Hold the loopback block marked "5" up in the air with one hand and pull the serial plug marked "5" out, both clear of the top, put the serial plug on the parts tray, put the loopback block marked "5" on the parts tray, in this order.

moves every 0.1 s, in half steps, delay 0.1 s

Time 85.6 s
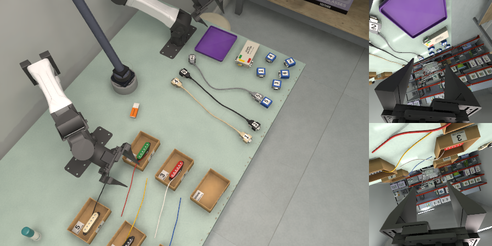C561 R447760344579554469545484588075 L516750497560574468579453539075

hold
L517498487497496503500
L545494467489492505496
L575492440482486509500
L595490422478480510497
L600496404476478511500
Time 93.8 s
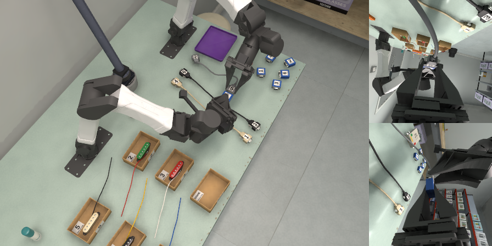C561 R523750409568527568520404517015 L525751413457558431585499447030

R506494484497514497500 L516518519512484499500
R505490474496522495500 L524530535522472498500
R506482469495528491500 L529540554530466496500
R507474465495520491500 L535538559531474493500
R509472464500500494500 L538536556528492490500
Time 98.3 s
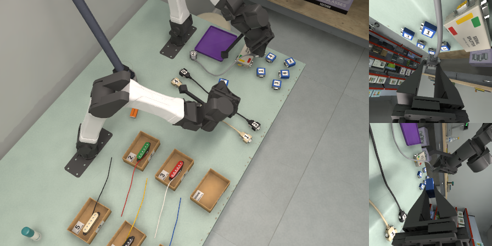C561 R520752425548529583514404525015 L559765471571570508485504599030

R493508543498482501500 L454522610501426498500
R493506541498482501500 L446522606501428498500
R492506539500482500500 L439522596501430498500
R491508536501484502500 L435522587502434499500
R493510533501486502500 L431524575502438499500
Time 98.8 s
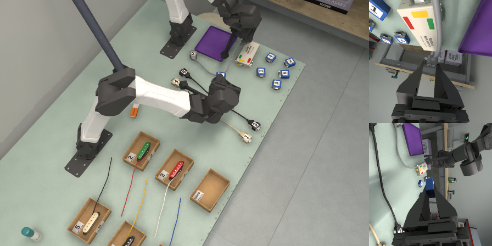C561 R518753433538530588511405528015 L547771494555570546433504574030

R493508533501486502500 L432524569504442499500
R494506531500486500500 L435522557503446497500
R495504528500488500500 L439518548503452497500
R496504524500490500500 L448516537504462499500
R496504522 L462512527504472499500
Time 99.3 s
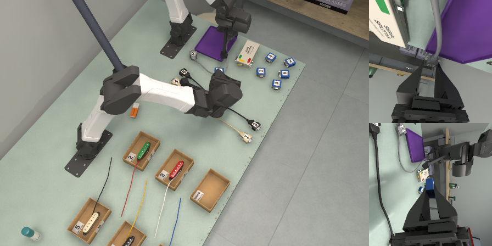C561 R517755439531531590510405529015 L532776506531570564408504540030

R496504516502492499500 L478508518504484501500
R498502509502494499500 L489504513504492501500
hold
hold
L486514510504500507500
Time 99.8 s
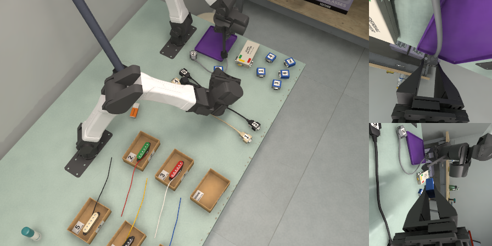C561 R516755441529531591509405529015 L529777507526570567405505531030

L480526510505500511500
L478534510504502513500
L483534505501502512500
L490530501500502508500
L494526500500502508500
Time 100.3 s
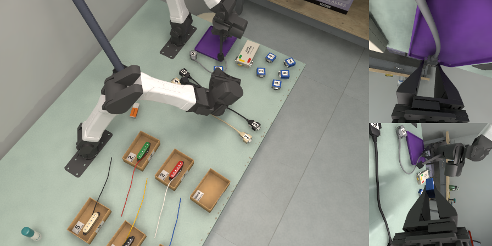C561 R516755441529531591509405529015 L526782508522570568405498533030

L494518502
hold
hold
hold
L494508502499500502516
hold
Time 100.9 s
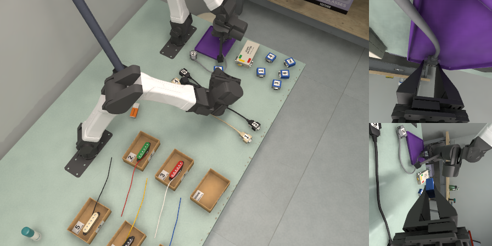C561 R516755441529531591509405529015 L526784508522570568406497533030

hold
hold
L496488499499502502500
L499458498499508502500
L505432488498528499500
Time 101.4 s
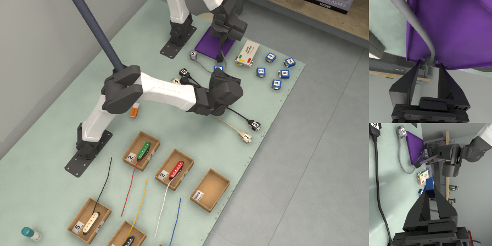C561 R516755441529531591509405529015 L525784509521570568406495534046

L515422473496556493500
L515428458497576490500
L513436451497586490500
L510446445499588490503
L504458441500588492500
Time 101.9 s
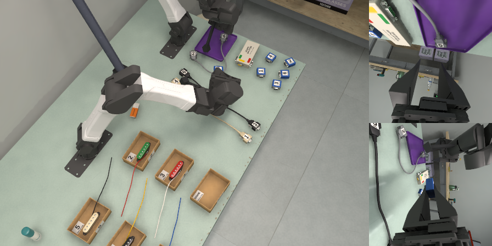C561 R516755441529531591509405529015 L529767501555569547435501576046

L503464435500590494503
L503468429498592494500
L501468423498594492503
L497472420497594490500
L492474419497594490503
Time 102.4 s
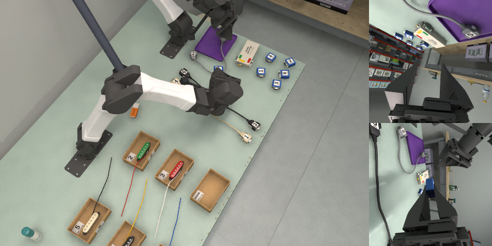C561 R516755441529531591509405529015 L530758485577564496502504600055

L489476422498594492500
L487474423498594492504
L484468421495594489500
L484462419494594487500
L481462422494592487500
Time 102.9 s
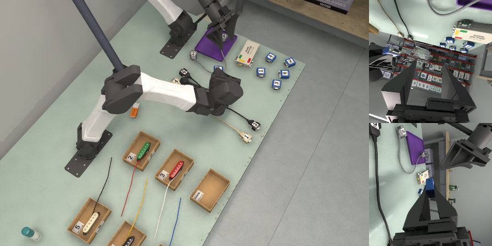C561 R516755441529531591509405529015 L526753467554559441572503569062

L475466426494590487500
L469476434497588488500
L464486446500578492503
L464490458498562492500
L469490471498544494500
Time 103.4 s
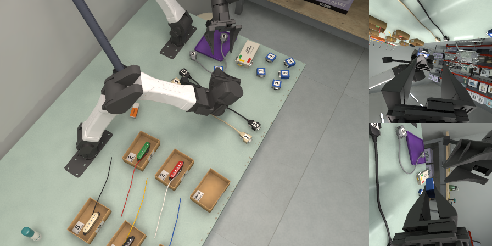C561 R516755441529531591509405529015 L520748451508555417600497508062

L482494486499524498500
L492494494
hold
hold
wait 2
L498506484502502499495
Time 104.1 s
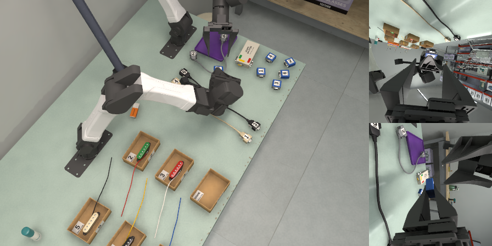C561 R516755441529531591509405529015 L517748449498554416600495494065

L498520471504502501490
L501532460506500500500
L503540464509498502500
L500540469509498504500
L498534478507498504500
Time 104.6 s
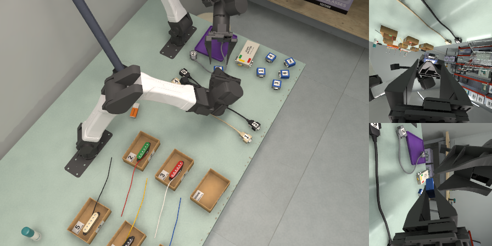C561 R516755441529531591509405529015 L517753442497558418600495494055

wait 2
L499508498
hold
L499510498502500501460
L500510500502500501460
L500508500502500499460
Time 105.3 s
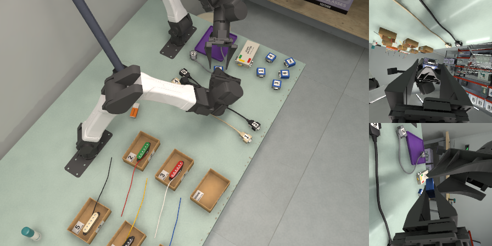C561 R517755441529531591509405529015 L517755440497559419600497494048

L500506500502500499468
R499502504500496500531
hold
hold
hold
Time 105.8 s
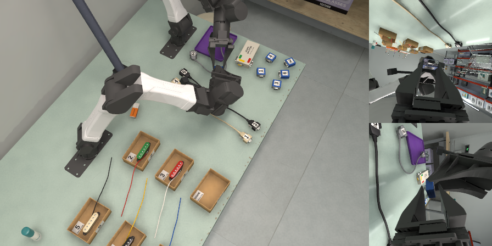C561 R517755441528531591509405530045 L517755440497559419600497494032

R497502503 L501508504
R493496489 L510514522506498498500
R486490471 L521522546511496495500
R480482450 L530530579517494493500
R477472432502500499500 L532534601521492492500
